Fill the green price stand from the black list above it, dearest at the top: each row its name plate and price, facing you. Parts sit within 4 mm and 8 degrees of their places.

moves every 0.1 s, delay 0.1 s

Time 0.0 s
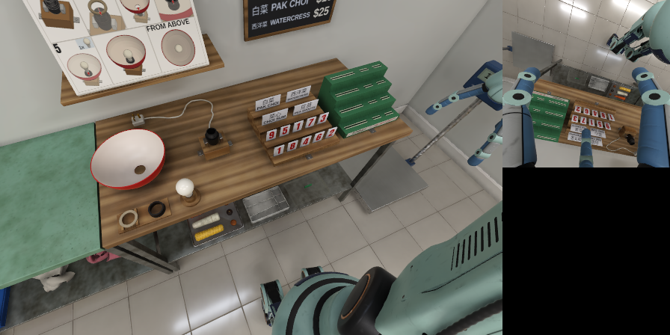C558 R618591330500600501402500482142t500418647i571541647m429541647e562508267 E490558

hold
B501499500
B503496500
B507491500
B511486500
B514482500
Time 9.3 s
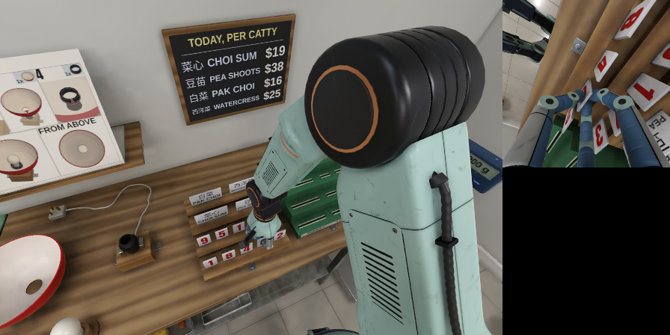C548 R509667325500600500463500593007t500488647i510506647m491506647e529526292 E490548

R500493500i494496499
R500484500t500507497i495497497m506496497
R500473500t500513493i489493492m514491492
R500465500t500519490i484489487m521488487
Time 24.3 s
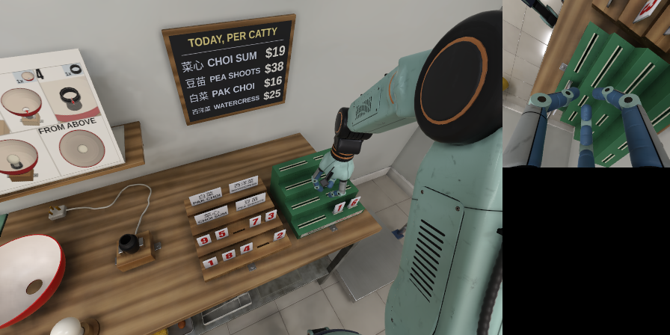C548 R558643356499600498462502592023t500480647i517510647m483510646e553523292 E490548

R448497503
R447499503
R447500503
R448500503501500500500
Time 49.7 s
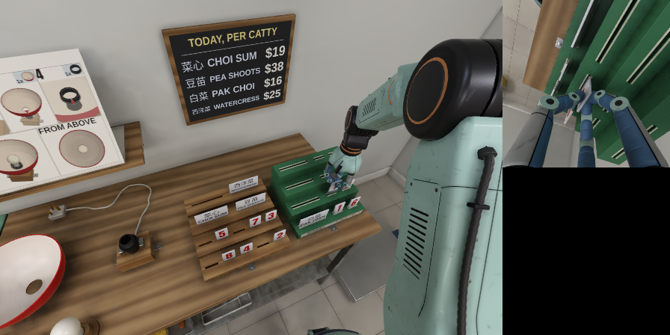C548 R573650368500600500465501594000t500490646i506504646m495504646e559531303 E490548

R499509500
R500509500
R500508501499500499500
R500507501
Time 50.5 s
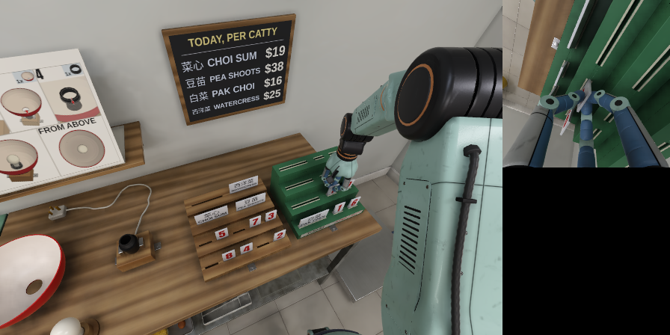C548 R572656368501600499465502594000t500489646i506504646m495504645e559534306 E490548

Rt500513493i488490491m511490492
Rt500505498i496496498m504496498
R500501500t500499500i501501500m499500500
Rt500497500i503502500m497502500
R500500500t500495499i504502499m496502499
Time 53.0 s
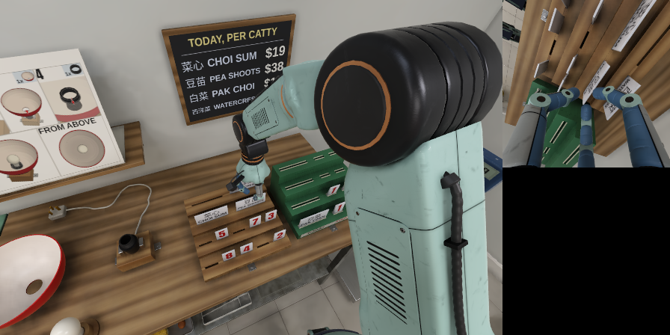C548 R499643351501600499464501593024t500480646i517510646m483510647e530526292 E490548

R449502489500500501500
R450504489
R458510491
R468516493
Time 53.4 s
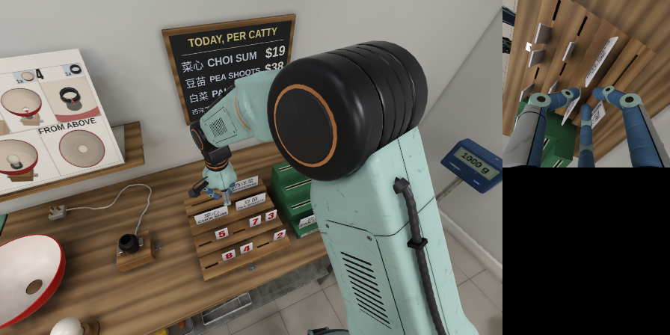C548 R476643346501600499464501593024t500480646i517510646m483510647e519530292 E490548

R481517496
R493515498
R499510500
R500506501
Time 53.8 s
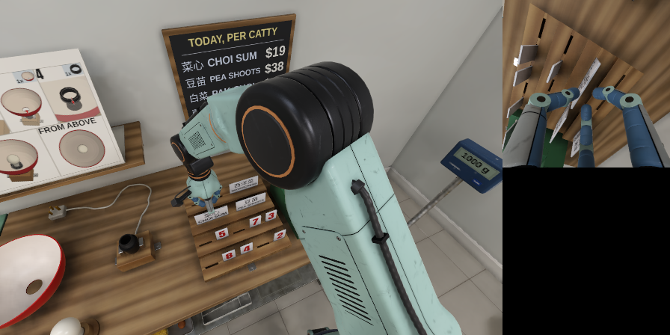C548 R467650344501600499464501593024t500480646i517510646m483510647e513535294 E490548

hold
hold
hold
R500508501501499500500t500504500i497498500m504497500
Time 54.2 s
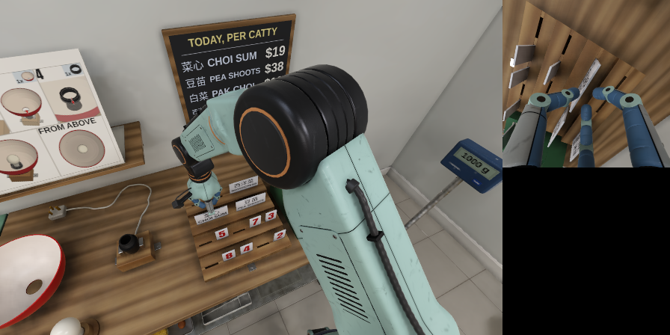C548 R466652344500600499464501593024t500480646i517510646m483510647e512535295 E490548

R500516501
R500517501t500504500i497498500m504497500
R500512500t500504500i496498500m505497500
R501507499t500504500i496498500
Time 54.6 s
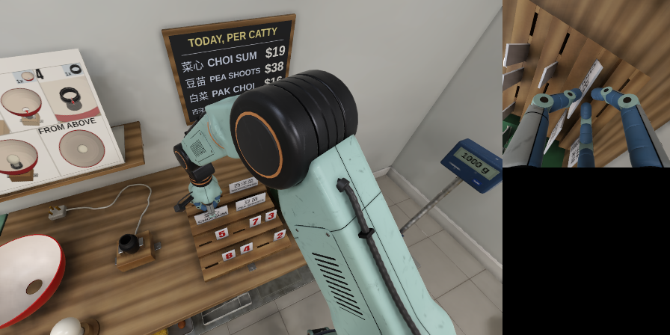C548 R466657345501600500463500593016t500484646i514508646m487507647e511538297 E490548

R501504498t500504500i496498500m505498500
Rt500504500i496498500m505497500
Rt500504500i496498500m505497500
R500494500t500499500i496497500m505496499
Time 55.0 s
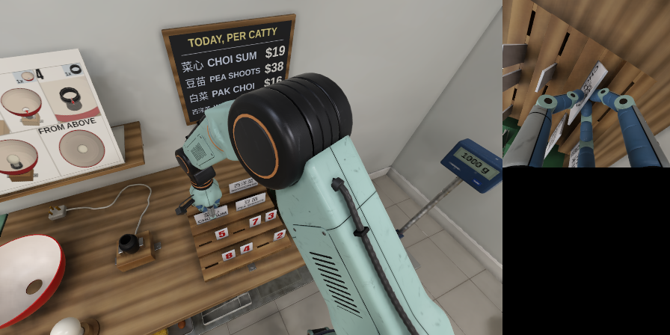C548 R467659344500600500463500593008t500488647i511507646m491506647e510539297 E490548

R500485500i496497500m501499499
R500472500i496497500
R501463500t500502499m502499499
R505461500t500508497i492495495m510494495
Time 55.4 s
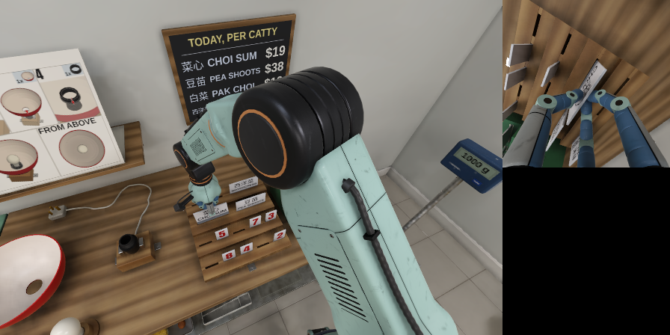C548 R467652344500600500463500593005t500486647i507505647m493505647e513535294 E490548

R512464502t500514493i486491489m517490489
R527471505t500517490i481489484m522487484
R542480507499500500500t500516491i481489485
R551490508
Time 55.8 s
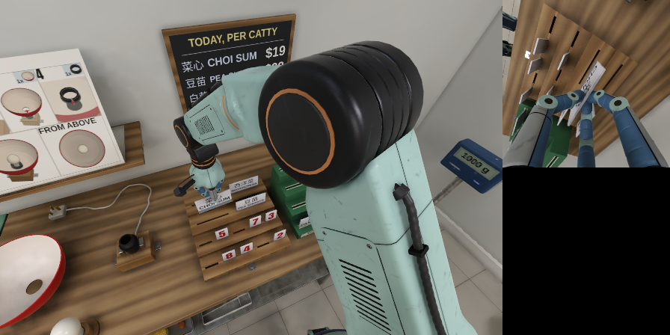C548 R473637345500600500463500593000t500488646i506503646m495503646e520527289 E490548

R555496508
R555500509
R555501509
R555501509
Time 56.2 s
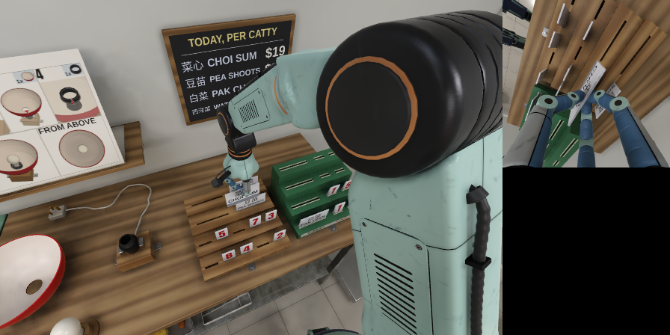C548 R496634349500600500463500593000t500489646i506503646m495503646e531522287 E490548

R556501508
R555501508
R555502509
R556506509
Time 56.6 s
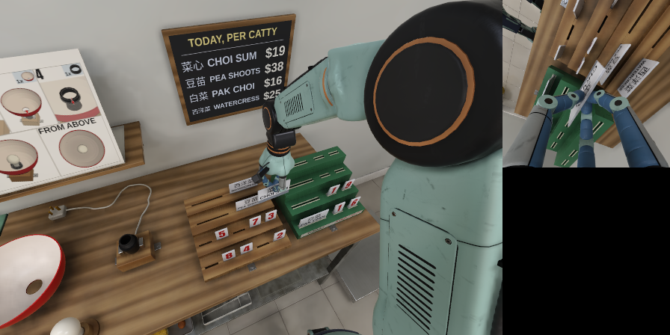C548 R520635353500600500463500593000t500489646i506503646m495503646e540520287 E490548

R553510508
R545518507
R533524505
R519523503
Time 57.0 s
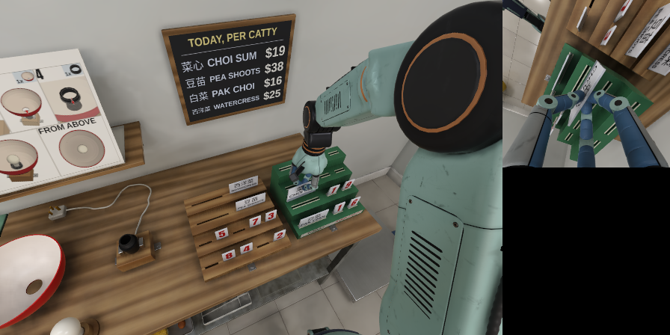C548 R543639356500600500463500593000t500489646i506503646m495503646e547521290 E490548

R507518501
R501512500
R499507500
hold
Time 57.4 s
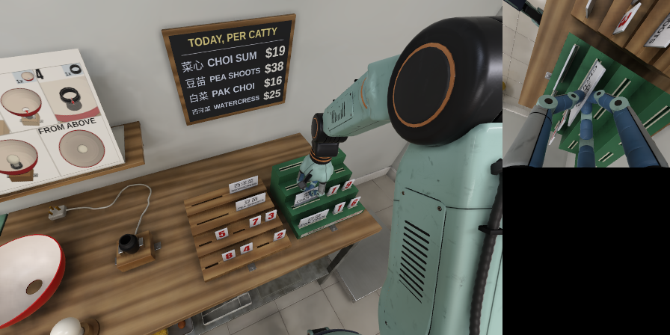C548 R548648357500600500463500593000t500489646i506503646m495503646e549525295 E490548

R500501500
hold
hold
hold
R498501501501502499500
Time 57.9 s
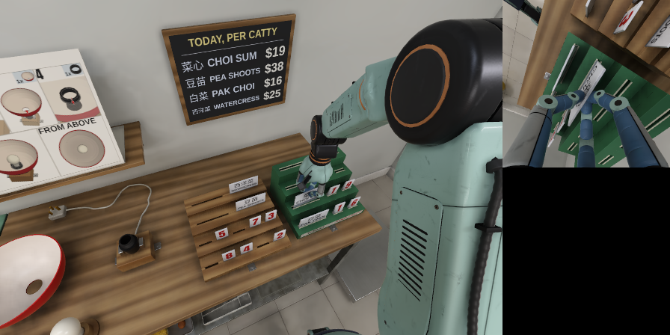C548 R548649357501600500463500593000t500489646i506503646m495503646e549525296 E490548

R497503502501503498500
R497506501
R499507501500501500500
R501508500
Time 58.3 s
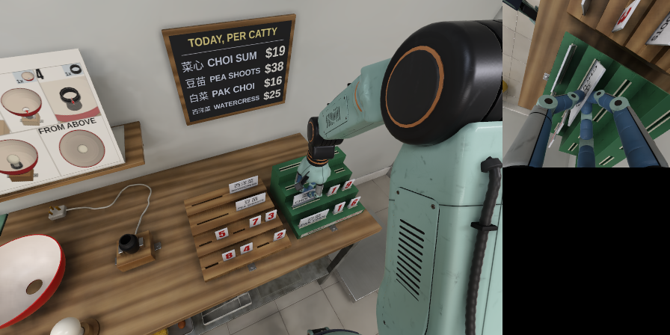C548 R547650358502600501465500594000t500489646i506503646m495503646e548526296 E490548

R501509500500500502500
R502510500499500503500
R503509501499500504500
R502506501500500503500
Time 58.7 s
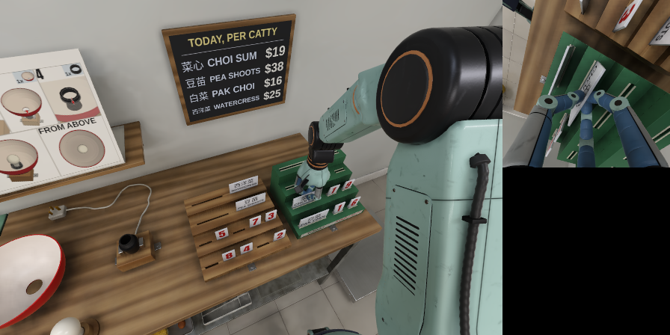C548 R548654358500600500466500594000t500489646i506503646m495503646e549528299 E490548

hold
hold
hold
Rt500508496i490494494m510494493
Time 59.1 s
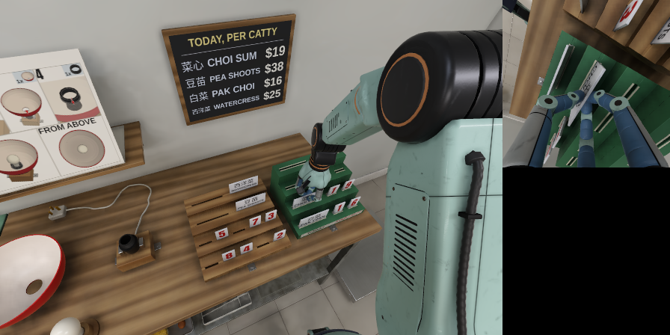C548 R548655358497600500466499594000t500489646i506503646m495503646e550528300 E490548

R500501500t500501500i499500500m501500500
Rt500498500i502501500m498501500
R500500500t500496500i504502500m497502500
R500495500t500491500i509505500m490505500
R500487500t500490500m490505500
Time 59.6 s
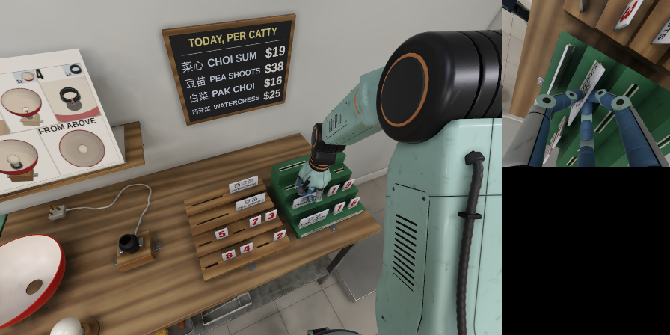C548 R548655358497600500466499594006t500485646i509505646m493505646e550528300 E490548

R499479500t500495500i507504500
R498474499t500501500
R489474496t500502500m498501500
R478477492
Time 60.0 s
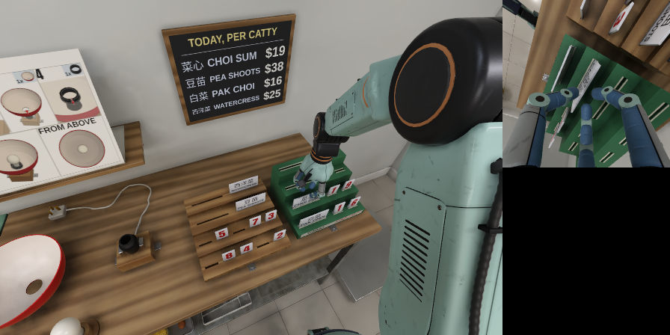C548 R547646358497600500466499594023t500479646i516509646m484510646e549525295 E490548

R463485486
R453495482499499499500
R449502481
R448506481500499500500
